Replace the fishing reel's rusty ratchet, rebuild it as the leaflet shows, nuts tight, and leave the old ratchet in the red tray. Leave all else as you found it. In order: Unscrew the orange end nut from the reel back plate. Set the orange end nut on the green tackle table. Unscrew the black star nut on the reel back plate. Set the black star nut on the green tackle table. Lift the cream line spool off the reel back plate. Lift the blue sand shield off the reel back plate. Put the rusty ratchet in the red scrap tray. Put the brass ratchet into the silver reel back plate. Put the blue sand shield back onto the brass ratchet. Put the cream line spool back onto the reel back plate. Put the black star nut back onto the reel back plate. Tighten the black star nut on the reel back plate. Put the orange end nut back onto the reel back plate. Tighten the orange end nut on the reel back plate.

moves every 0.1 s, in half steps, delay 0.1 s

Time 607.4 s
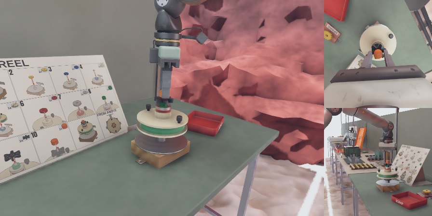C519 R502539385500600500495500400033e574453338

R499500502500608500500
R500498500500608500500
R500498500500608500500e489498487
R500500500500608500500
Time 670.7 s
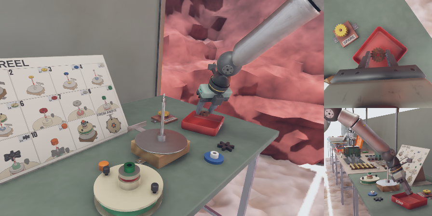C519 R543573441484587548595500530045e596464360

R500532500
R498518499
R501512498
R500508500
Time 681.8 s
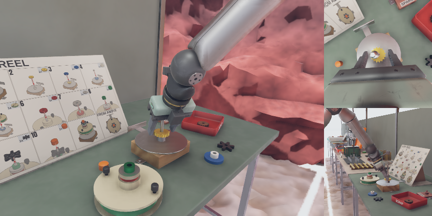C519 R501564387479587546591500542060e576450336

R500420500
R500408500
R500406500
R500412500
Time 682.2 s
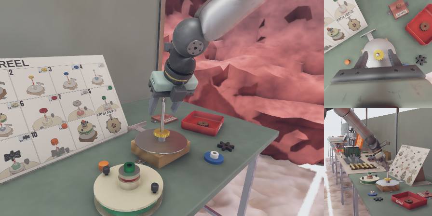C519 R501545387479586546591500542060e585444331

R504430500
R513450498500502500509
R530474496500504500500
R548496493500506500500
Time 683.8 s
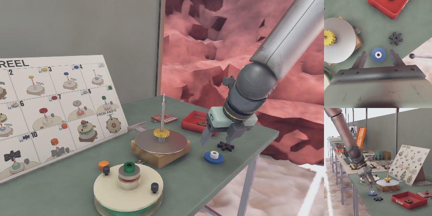C519 R541572381488587548597500524069e588443330

R500506500
hold
hold
R500508500
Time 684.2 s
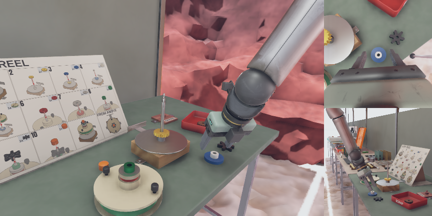C519 R541573381488587548597500524069e587443331

R499518502
R499530502
R500536500
R500530500
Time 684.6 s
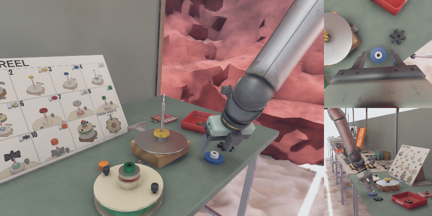C519 R541578381488587548597500524069e585447337

R500518500
R500508500
hold
hold
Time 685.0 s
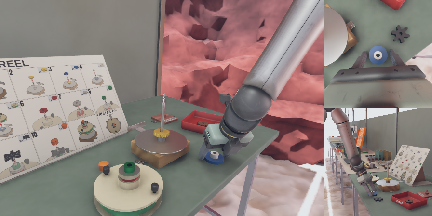C519 R541581381488587548597500524069e585449339

R500500500500500500460
R500500500500500500460
R500500500500500500460
R500500500500500500490
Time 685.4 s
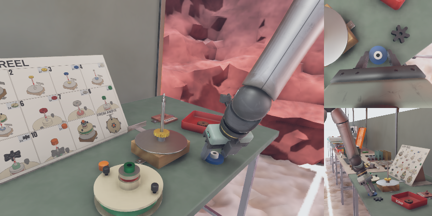C519 R541581381488587548597500524054e585449339

R500498500500500500490
R500488500500500500490
R500476500
R501454498
R501436498
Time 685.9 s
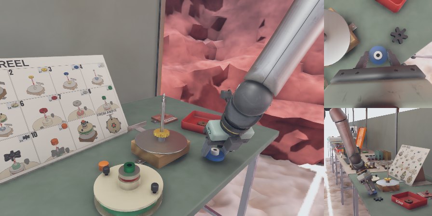C519 R541576381488587548597500524054e586445334

R500426500
R496422502
R485422503501498498500
R472422505501496498500
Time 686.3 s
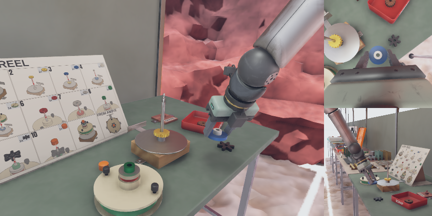C519 R539559381488586549597500524054e592437319

R448422509500492500500
R427422511500488500500
R410422512498488499500
R402426513498486499500
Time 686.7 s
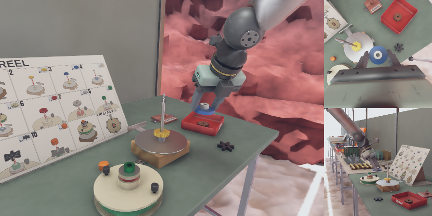C519 R524541384485587547595499531054e594436317

R404440514500486500500e484516535
R410456512501488503500
R428476512501490503500
R448494507500492500500
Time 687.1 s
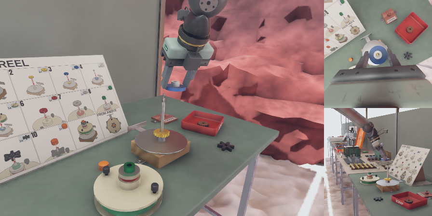C519 R505531386480587546592500540054e590440324

R474506506500496500500
R490514501
R500514500
R500512500
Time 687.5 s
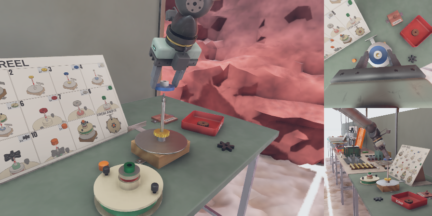C519 R501533387479587545591500542054e587442327

R500506500
R500502500
hold
hold
R500510500
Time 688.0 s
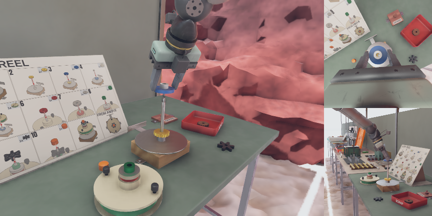C519 R501534387479587545591500542054e587442327

R500518500
R500524500
R501526498
R500526500
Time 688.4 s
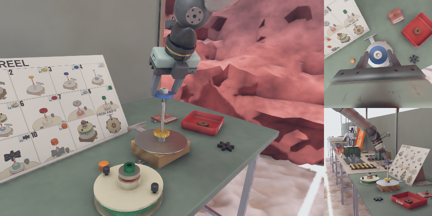C519 R501539387479587545591500542054e585443329

R500524500
R500520500
R500516500
hold
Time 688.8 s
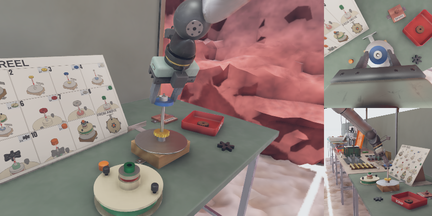C519 R501543387479587545591500542054e584444330

hold
hold
R500510500
R500522500
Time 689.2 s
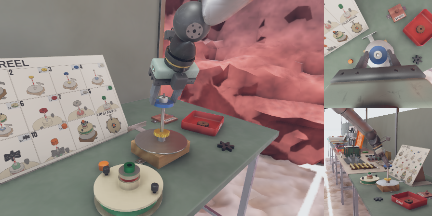C519 R501544387479587545591500542054e583444330

R500540500
R500554500
R500564500
R500562500
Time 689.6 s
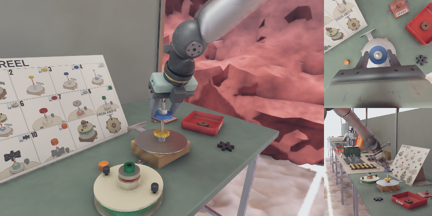C519 R501556387479587545591500542054e578448333

R500550500
R500538500
R501526498
R500514500
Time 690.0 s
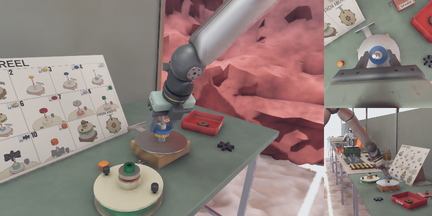C519 R501565387479587545591500542054e574451335

R500506500
hold
hold
R500502500500500500515
hold
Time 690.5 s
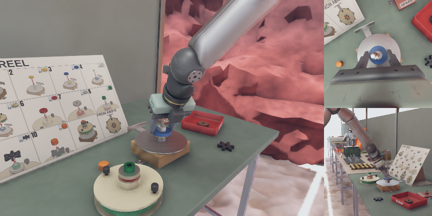C519 R501565387479587545591500542057e573451335

hold
hold
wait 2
R500488500
R500472500
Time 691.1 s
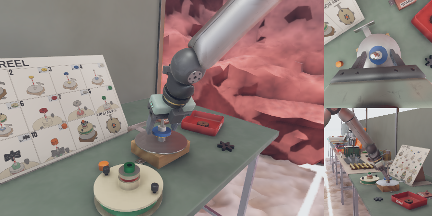C519 R501565387479587545591500542069e574451335

R500450500
R500428500
R501408498
R500400500
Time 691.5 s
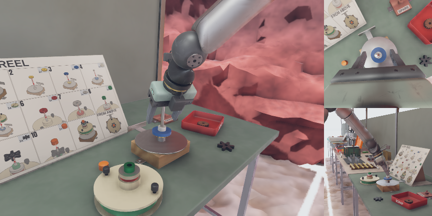C519 R501552387479587545591500542069e581445331

R500408500
R499424497498498499500
R495448485495496497500
R489470468491494495490
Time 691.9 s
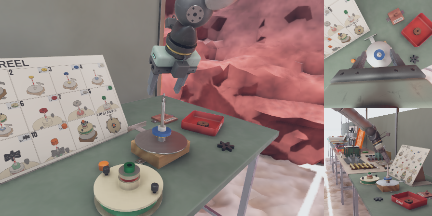C519 R501533386479587544590500543069e587441326

R480490442484488491500e502502508
R474500422479484488500e494508518
R469512410474482485500
R465522401473480482500
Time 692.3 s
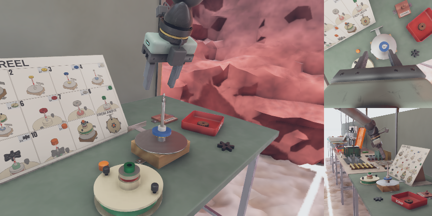C519 R496531372482593531586500551059e586443329

R468544400473478482500
R468566400473480482500
R471586411478482482500
R474594422481484484500
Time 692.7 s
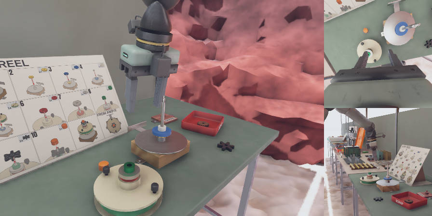C519 R489543350492599509577500564059e574451336

R484580444486488487500
R491560467492494493500
R496536486497498498500
R499520497
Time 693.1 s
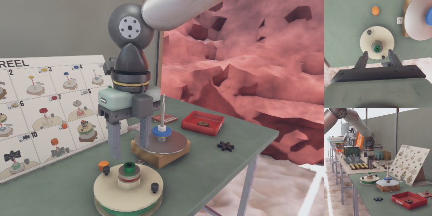C519 R486559339500600500572500570059e566459340

hold
hold
hold
R500508500
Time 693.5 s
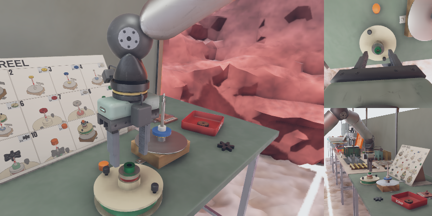C519 R486560339500600500571500570059e566459341

R498520499
R498534499
R500544500
R502546501
